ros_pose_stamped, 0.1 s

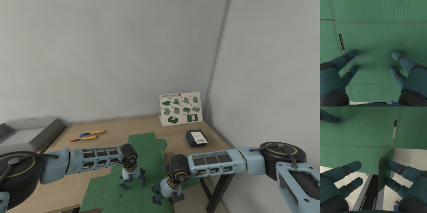R 365 -86 46, 0 24 -97, -1 -97 -24, 41, tips 19 -28 113, 19 29 113, -19 29 113, -19 -29 113. L 481 57 15, 0 0 -100, -1 -100 0, 69, tips 19 42 129, 19 -43 129, -19 -42 129, -19 43 129. Base. Head -11 28. Camera 141 -19 640, 87 -18 -46, -20 -98 0
right_pose: {position: {x: 0.3650, y: -0.0858, z: 0.0458}, orientation: {x: -0.992, y: 0.004, z: -0.001, w: 0.123}}
right_gripper: {position: 0.0406}
right_thumb: {thumb_x: 0.0186, thumb_y: -0.0282, thumb_z: 0.1126}
right_index: {index_x: 0.0186, index_y: 0.0285, index_z: 0.1127}
right_middle: {middle_x: -0.0186, middle_y: 0.0285, middle_z: 0.1127}
right_ring: {ring_x: -0.0186, ring_y: -0.0288, ring_z: 0.1130}
left_pose: {position: {x: 0.4813, y: 0.0566, z: 0.0149}, orientation: {x: 1.000, y: -0.004, z: 0.001, w: 0.001}}
left_gripper: {position: 0.0690}
left_thumb: {thumb_x: 0.0185, thumb_y: 0.0425, thumb_z: 0.1291}
left_index: {index_x: 0.0186, index_y: -0.0428, index_z: 0.1290}
left_middle: {middle_x: -0.0186, middle_y: -0.0425, middle_z: 0.1288}
left_ring: {ring_x: -0.0186, ring_y: 0.0430, ring_z: 0.1290}
base: {forward: 0.0000, left: 0.0000, turn_left: 0.000}
head: {pan: -0.200, tilt: 0.482}

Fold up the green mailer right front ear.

right_pose: {position: {x: 0.3661, y: -0.0484, z: 0.0244}, orientation: {x: -0.992, y: 0.004, z: 0.000, w: 0.124}}
right_gripper: {position: 0.0407}
right_thumb: {thumb_x: 0.0186, thumb_y: -0.0284, thumb_z: 0.1126}
right_index: {index_x: 0.0186, index_y: 0.0280, index_z: 0.1125}
right_middle: {middle_x: -0.0186, middle_y: 0.0283, middle_z: 0.1124}
right_ring: {ring_x: -0.0186, ring_y: -0.0290, ring_z: 0.1125}
left_pose: {position: {x: 0.4806, y: 0.0572, z: 0.0064}, orientation: {x: 1.000, y: -0.004, z: 0.000, w: 0.000}}
left_gripper: {position: 0.0693}
left_thumb: {thumb_x: 0.0185, thumb_y: 0.0434, thumb_z: 0.1295}
left_index: {index_x: 0.0186, index_y: -0.0422, index_z: 0.1293}
left_middle: {middle_x: -0.0186, middle_y: -0.0390, middle_z: 0.1294}
left_ring: {ring_x: -0.0186, ring_y: 0.0442, ring_z: 0.1300}
